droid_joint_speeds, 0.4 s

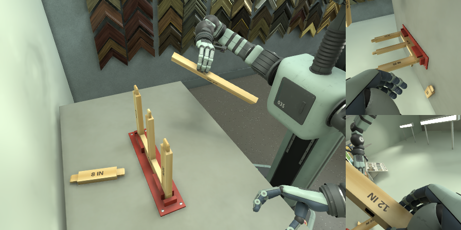R joints 128 75 87 125 27 -20 -77, 435 -127 286, 43 53 -73, 23 72 66, 34, tips 12 16 104, 17 62 105, 3 63 105, -11 62 102. L joints 160 15 -43 126 -65 3 -117, 492 303 145, 79 15 -59, -27 95 -12, 57, tips 12 -4 104, 18 -74 106, 3 -74 105, -11 -75 102. Torso joints 571. Base. Camera 790 439 637, -31 -71 -63, -92 39 1

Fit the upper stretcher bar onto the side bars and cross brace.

[0.00, 0.01, 0.00, 0.00, 0.00, -0.01, 0.00, 0.76, 0.000, 0.000, 0.000, 0.000, 0.000, 0.000, 0.000, 0.000, 0.000, 0.000, 0.000, 0.000, 0.00, -0.01, 0.00, 0.00, 0.00, 0.00, 0.00, 0.28, 0.000, 0.000, 0.000, 0.000, 0.000, 0.000, 0.000, 0.000, 0.000, 0.000, 0.000, 0.000, 0.000, 0.000, 0.001, 0.001]
